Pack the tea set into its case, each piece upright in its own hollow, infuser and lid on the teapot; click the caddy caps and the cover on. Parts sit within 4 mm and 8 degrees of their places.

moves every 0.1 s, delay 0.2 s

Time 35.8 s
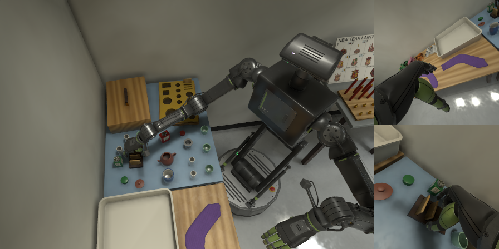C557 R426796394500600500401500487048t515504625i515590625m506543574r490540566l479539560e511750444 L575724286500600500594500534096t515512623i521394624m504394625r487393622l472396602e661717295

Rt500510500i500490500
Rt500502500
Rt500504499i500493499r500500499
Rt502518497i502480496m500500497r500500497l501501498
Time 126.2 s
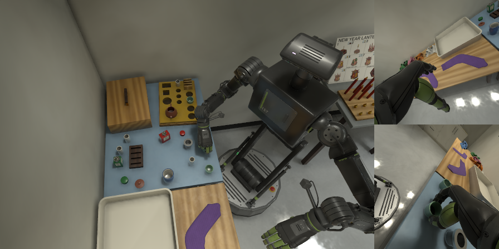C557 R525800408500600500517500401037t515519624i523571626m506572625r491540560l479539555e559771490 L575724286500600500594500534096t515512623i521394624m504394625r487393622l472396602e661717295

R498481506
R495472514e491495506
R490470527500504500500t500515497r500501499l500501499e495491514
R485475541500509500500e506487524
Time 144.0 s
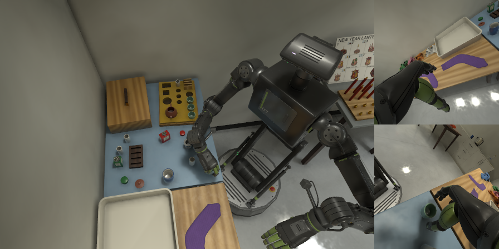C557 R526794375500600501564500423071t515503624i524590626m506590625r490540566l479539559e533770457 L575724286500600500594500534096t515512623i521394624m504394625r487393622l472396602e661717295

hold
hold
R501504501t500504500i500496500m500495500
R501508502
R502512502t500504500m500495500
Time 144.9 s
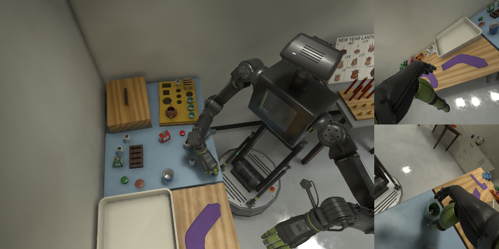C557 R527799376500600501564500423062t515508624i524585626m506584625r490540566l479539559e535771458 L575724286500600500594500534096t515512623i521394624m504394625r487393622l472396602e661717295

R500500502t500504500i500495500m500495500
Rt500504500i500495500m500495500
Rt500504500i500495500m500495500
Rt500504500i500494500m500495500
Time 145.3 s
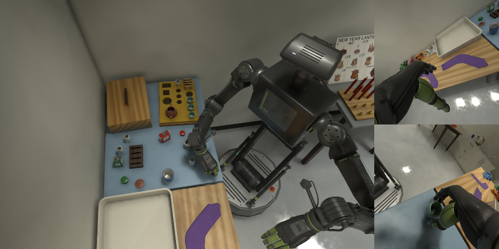C557 R527800376500600501564500423050t515513624i524579626m506577625r490540566l479539559e535771459 L575724286500600500594500534096t515512623i521394624m504394625r487393622l472396602e661717295

Rt500504500i500494500m500494500
Rt500505500i500494500m500497500
Rt500499500i500494500m500500499
Ri500494500
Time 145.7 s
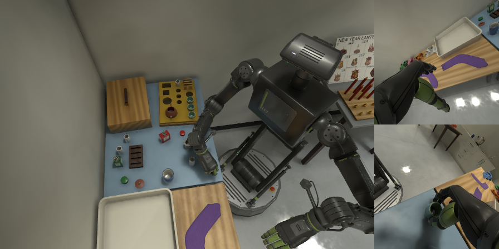C557 R527800376500600501564500423041t515516625i524572626m506572626r490540566l479539559e535771459 L575724286500600500594500534096t515512623i521394624m504394625r487393622l472396602e661717295

Rt500505499i499498499m500496499
Rt501513498i499497499m500494499r500500498l500501498
Ri499498499r500500497l501500497
Ri500496499r500500497l501501497
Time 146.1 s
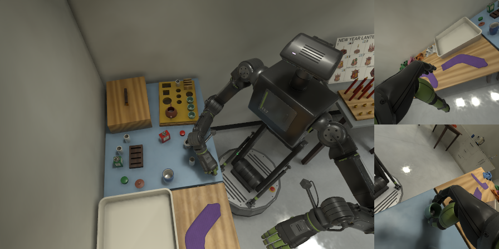C557 R527800376500600501564500423039t515515625i524568626m506571625r490540566l479539559e535771459 L575724286500600500594500534096t515512623i521394624m504394625r487393622l472396602e661717295

Rt501512499i500495499m500494499r500500497l501501497
R500498501r500500497
R500492501i499495499m499494498r500500497l500500498
R500484502499500500500r500500497l500500498
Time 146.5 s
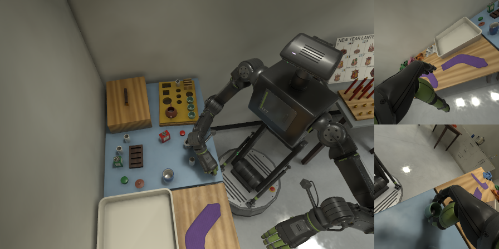C557 R527800376500600501564500423037t515517624i524569626m507571625r490540562l479540556e535771459 L575724286500600500594500534096t515512623i521394624m504394625r487393622l472396602e661717295

R499471507
R497462516500502500500m500494498r500501497l500501498e492496504
R494464532500507500500e497497520
R492472547500513500500t500514498i499494499m500493498e504498538
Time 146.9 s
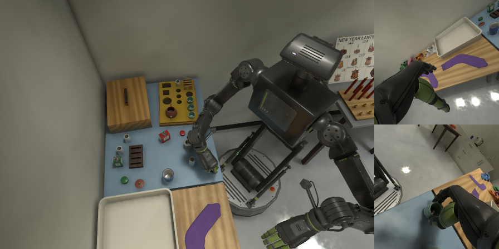C557 R527794377500600500564500423037t515517625i524569626m506570625r490540559l479540553e533770459 L575724286500600500594500534096t515512623i521394624m504394625r487393622l472396602e661717295

R491483556500518500500t500515497i499493498m500492497r500501499l500501499e513497550
R490491557500521500500t500516497e521496554
R490495556500522499500r499501499e527494553
R490497554500523499500m500492498r499501499e532492549
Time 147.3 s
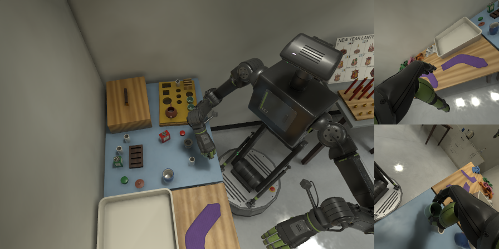C557 R523782395499600499549500413037t515518625i524569626m506570625r490541557l478541552e535769474 L575724286500600500594500534096t515512623i521394624m504394625r487393622l472396602e661717295

R490497553501524500500e538491543
R491497552501524500500e542491535
R491496551501525500500e545493529
R491497551501526500500e546494521
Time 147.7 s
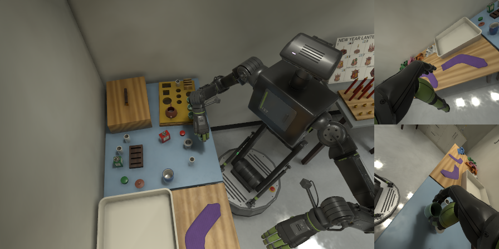C557 R518780418500600499517499401037t515518625i524568625m506570625r490542556l478542551e549766495 L575724286500600500594500534096t515512623i521394624m504394625r487393622l472396602e661717295

R491497550500526500500e545494514
R491497550500526500500e543495508
R491497551501526500500e539496503
R490497551501526500500e534496499
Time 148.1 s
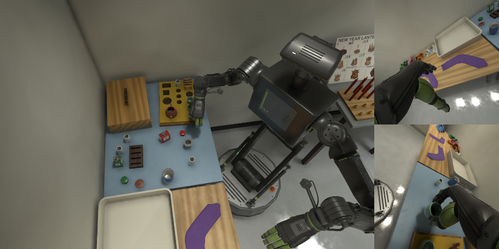C557 R514778440500600499479499402037t515518625i524568625m506570625r490542556l478542551e569763505 L575724286500600500594500534096t515512623i521394624m504394625r487393622l472396602e661717295

R490497551500525500500e529497498
R490497552500524500500e523497497
R490497554501524499500
R490497555501524499500
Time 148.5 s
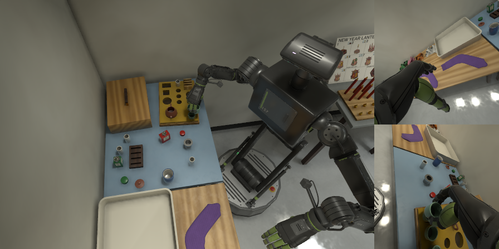C557 R510776461499600499444499417037t515518625i524568625m506570625r490542556l478542551e584761506 L575724286500600500594500534096t515512623i521394624m504394625r487393622l472396602e661717295

R489499555500522500500
R489501555500520500500
R490510552501517500500
R491520546501512500500
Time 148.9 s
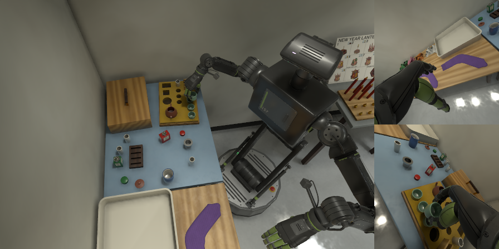C557 R505775484500600500419500441037t515518625i524568625m506570625r490542556l478542551e590759506 L575724287500600500594500534096t515512623i521394624m504394625r487393622l472396602e661717295

R494528531500507500500
R497530516e502508489
R499524505501500500500
R499515500
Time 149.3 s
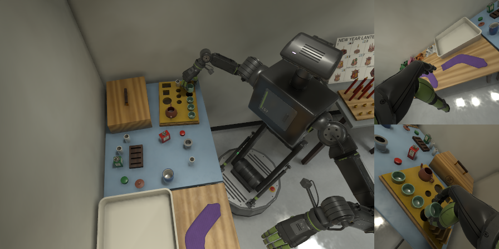C557 R501783503500600499410500457037t515518625i524568625m506570625r490542556l478542551e591759506 L575723287500600500594500534096t515512623i521394624m504394625r487393622l472396602e661717295

R500507500
hold
hold
hold
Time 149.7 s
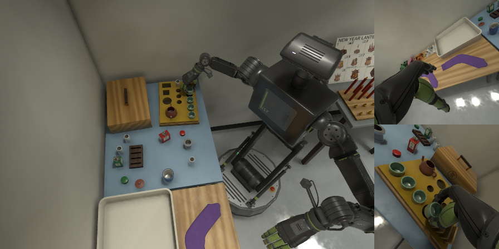C557 R501790505500600500410500457037t515518625i524568625m506570625r490542556l478542551e591761503 L575724287500600500594500534096t515512623i521394624m504394625r487393622l472396602e661717295

hold
hold
R499499499
hold
R499500499m500491497r500501500
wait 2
R500499500
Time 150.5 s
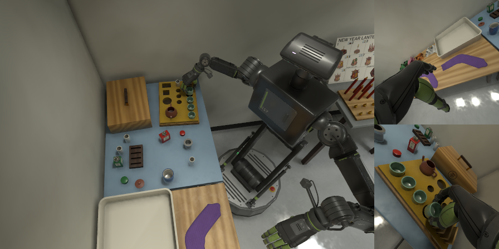C557 R501790504500600500410500457037t515518625i524568625m506570625r490543556l478542551e591761502 L575724287500600500594500534096t515512623i521394624m504394625r487393622l472396602e661717295

hold
R500501498502500501500
R500502496504500502500
R500502497
R499502500
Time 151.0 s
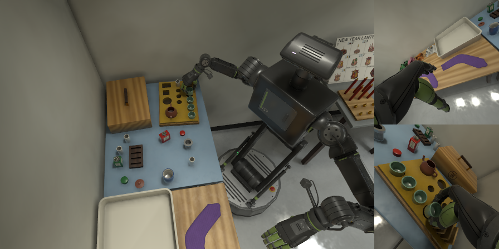C557 R501791504499600502410500457037t515518625i524568625m507570625r490543556l478542551e592762502 L575724287500600500594500534096t515512623i521394624m504394625r487393622l472396602e661717295

R498503501
R498503501
R499504501
R499505500
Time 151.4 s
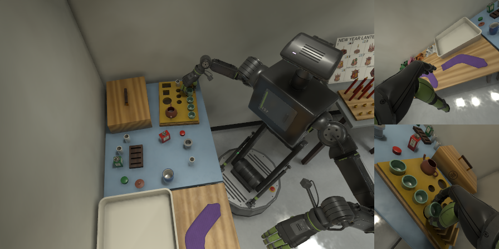C557 R501792504498600504410500457037t515518625i524568625m507570625r490543556l478542551e592762501 L576724287500600500594500534096t515512623i521394624m504394625r487393622l472396602e661717295

R500505499
R500505500
R500505500i500494499
R500504500
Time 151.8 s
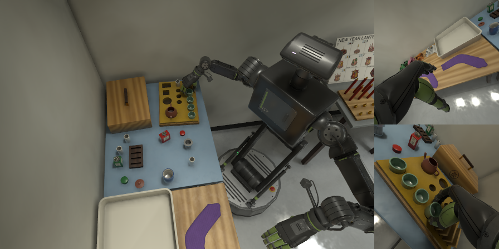C557 R500794504498600504410500457037t515518625i524568625m507570625r490543556l478542551e592763500 L575724287500600500594500534096t515512623i521394624m504394625r487393622l472396602e661717295

R500504500
R500505500
R500505500
R500504500
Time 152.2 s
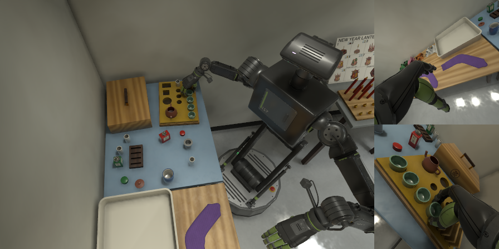C557 R500796504498600504410500457037t515518625i524568625m507570625r490543556l478542551e593763500 L576724287500600500594500534096t515512623i521394624m504394625r487393622l472396602e661717295

R500504500
hold
R500500501
hold
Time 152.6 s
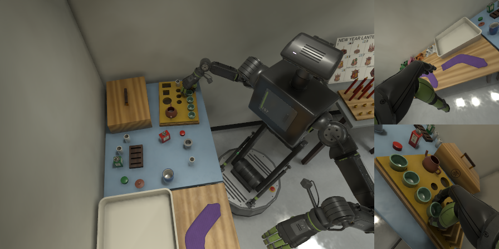C557 R500797504498600504410499457036t514518624i524568625m507570625r490543556l478542551e593763499 L576724286500600500594500534096t515512623i521394624m504394625r487393622l472396602e661717295

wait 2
R500500500
hold
Rt501508499i499497499m500495498
R500501500t501500500i500500501m500499500
Rt500498500i500502500m500502500
Rt500496500i500504500m500504500
R500500500t500491500i500514499m500512500r500499502l500499501
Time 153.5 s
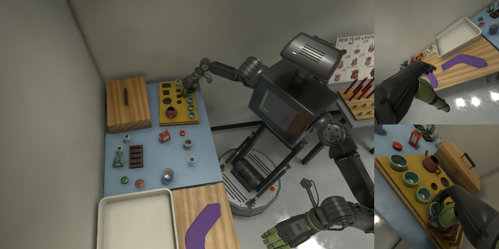C557 R500797504498600504410500457039t515516624i524569626m507571625r490543556l478542551e593763499 L576724287500600500594500534096t515512623i521394624m504394625r487393622l472396602e661717295

Rt500492500m500511500r500500504l500500503
R499495501t500498500m500507500r500499504l500499503
R499489501i499502500l501498506
R500479496r500497504
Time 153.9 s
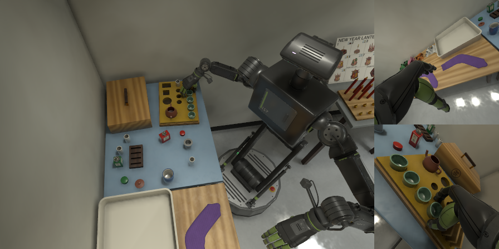C557 R501797504498600504410500457059t514508625i524582625m507582625r490543559l478541553e593763499 L576724287500600500594500534096t515512623i521394624m504394625r487393622l472396602e661717295

R500468488r500498504l500500503
R500468473500498500500r500499504l500500502
R500479454500496500500
R500489441500494499500r500500502
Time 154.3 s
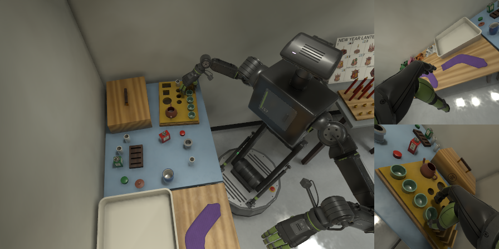C557 R501787500498600504410500457057t514510625i524583625m507583625r490540564l478540558e592762502 L576723287500600500594500534096t515512623i521394624m504394625r487393622l472396602e661717295

R500496436499493499500e489512487
R500499436499492500500e486514485
R501500437499491500500e483513485
R501499437499490499500e478513486
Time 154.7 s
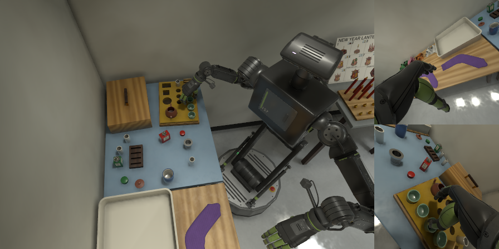C557 R501783475498600504414500449057t515510625i524583625m507583625r490540566l478539559e589764499 L576724287500600500594500534096t515512623i521394624m504394625r487393622l472396602e661717295

R500499438499490499500e474513484
R500499438499490500500e472513480
R500499437498489500500e470513476
R501499438498490499500e469512473
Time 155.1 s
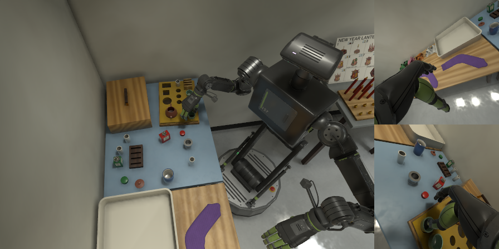C557 R502783448499600503422501437057t515511625i524583625m507583625r490540566l478539559e580770492 L575724286500600500594500534096t515512623i521394624m504394625r487393622l472396602e661717295

R501499437499490499500e469511468
R501499438499491500500e471510463
R501499437499491500500e472507462
R501500439499492499500e468501471
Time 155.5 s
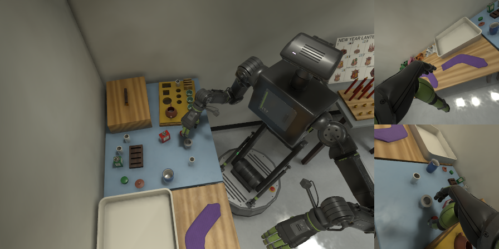C557 R503783420499600502433501426057t515511625i524583625m507583625r490540566l478539559e566775480 L575724286500600500594500534096t515512623i521394624m504394625r487393622l472396602e661717295

R501501443499493499500e471499472
R501506454499495500500e480499479
R501513467e487498492
R501516481498499500500e495499500
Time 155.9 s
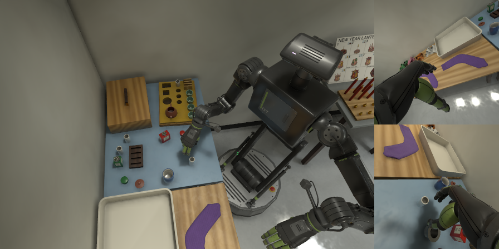C557 R503784394500600502441501419057t515511625i524583625m507583625r490540566l478539559e553777466 L575724286500600500594500534096t515512623i521394624m504394625r487393622l472396602e661717295

R500514493e502500502
R500509499499500500500
hold
R501501502
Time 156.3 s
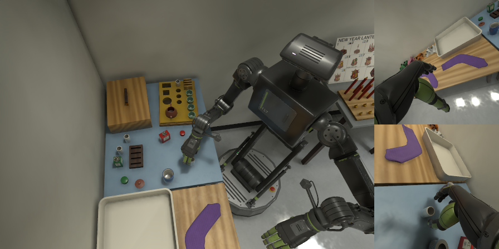C557 R503790387500600501443501418057t515511625i524583625m507583625r490540566l478539559e550776463 L575724286500600500594500534096t515512623i521394624m504394625r487393622l472396602e661717295

hold
hold
hold
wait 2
R500499502
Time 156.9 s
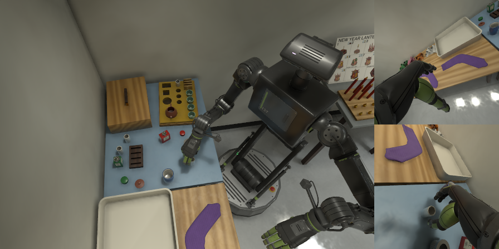C557 R504790387500600501442500418057t515511625i524583625m507583625r490540566l478539559e551777464 L575724286500600500594500534096t515512623i521394624m504394625r487393622l472396602e661717295

hold
R500499502
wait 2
R500503501t500505500i500495500m499495500
R500507502
R500511502i500495500m500495500
R501512502499500500500t500504500i500495500m500495500
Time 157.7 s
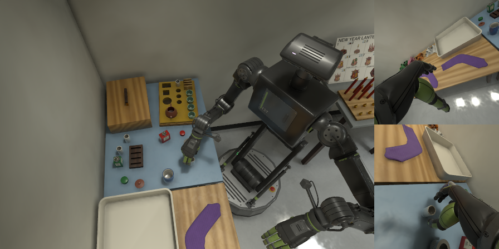C557 R504791387500600501442500418052t515513625i523580625m506580625r490540566l478539559e551777464 L575724286500600500594500534096t515512623i521394624m504394625r487393622l472396602e661717295

R501510501t500504500i500495500m500495500
R500506501t500504500i500495500m500495500
Rt500504500i500495500m500495500
Rt500505500i500495500m500495500
